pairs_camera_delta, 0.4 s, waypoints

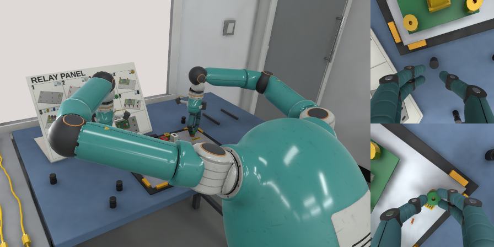R 29 26 1235, -8 89 45, 28 -42 87, 16, tips 0 -17 145, 12 15 146, -12 17 146. L -273 81 1022, -8 88 47, 28 47 -84, 24, tips 0 22 146, 12 -20 146, -12 -20 147. Base. Camera 623, 8 -89 -46

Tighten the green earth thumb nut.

R: position x=+0 y=+0 z=+0 rotation rx=+0.0 ry=-0.8 rz=-0.4 grip=-15 thumb thumb_x=+0 thumb_y=+17 thumb_z=-7 index index_x=+0 index_y=-11 index_z=-4 middle middle_x=+0 middle_y=-14 middle_z=-5 | L: position x=+6 y=+6 z=+1 rotation rx=+0.1 ry=-0.1 rz=+0.0 grip=-1 thumb thumb_x=+0 thumb_y=+0 thumb_z=+0 index index_x=+0 index_y=+0 index_z=+0 middle middle_x=+0 middle_y=+0 middle_z=+0 | base forward=+0 left=+0 turn_left=+0.0
